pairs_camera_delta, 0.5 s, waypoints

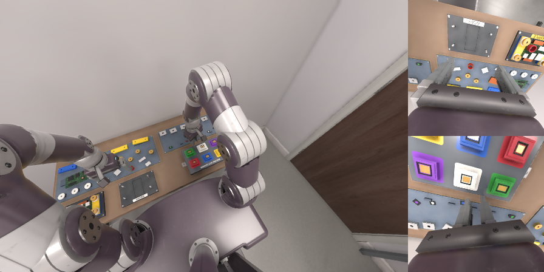R -55 27 796, 0 55 84, -65 64 -42, 21. L -366 159 587, -1 55 84, -90 36 -24, 94. Base. Camera 743, 0 -55 -84

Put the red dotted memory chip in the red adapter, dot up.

R: position x=-50 y=-15 z=+30 rotation rx=+0.2 ry=-18.9 rz=-28.6 | L: position x=+0 y=+0 z=+0 | base forward=+0 left=+0 turn_left=+0.0
